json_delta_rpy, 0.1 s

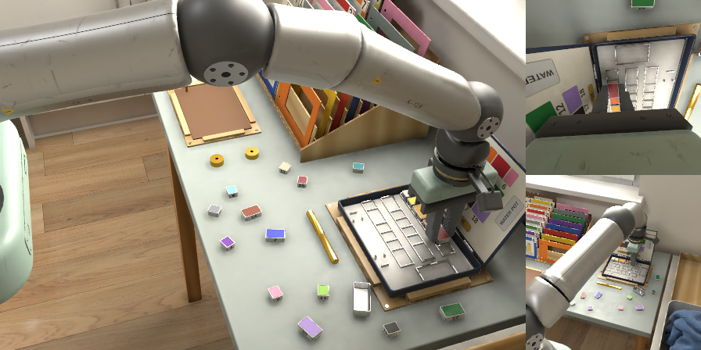R 718 -112 30, 2 1 -100, -100 -1 -2, 18. Base. Camera 265 -644 726, 23 71 -67, 95 -30 0

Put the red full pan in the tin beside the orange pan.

{"arm": {"position": {"x": 0.7, "y": -0.7, "z": -1.1}, "grip": 0.15}}
